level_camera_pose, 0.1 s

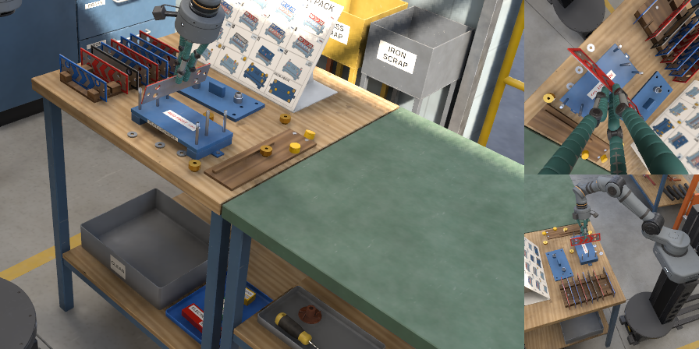R -111 800 1546, -22 95 21, -69 -31 65, 9. Base. Camera 1812, 6 57 82, 100 -10 0
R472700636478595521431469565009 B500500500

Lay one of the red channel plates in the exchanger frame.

R472702636478595521431469565000
